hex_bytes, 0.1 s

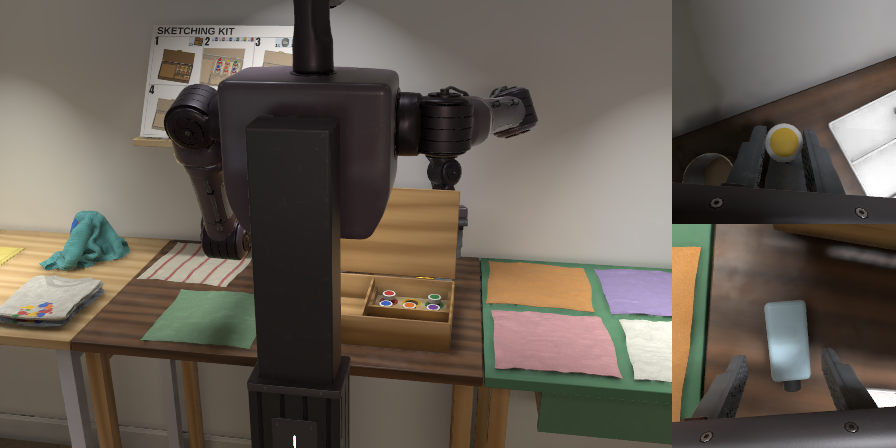R 264 729 1661, 1 98 -17, -100 0 -5, 62. L -61 739 1844, 33 82 47, 81 0 -59, 29. Base. Camera 814, 0 36 93, 100 1 0

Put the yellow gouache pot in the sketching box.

8008008008008008006EE7657C073F800800800C6A800800800
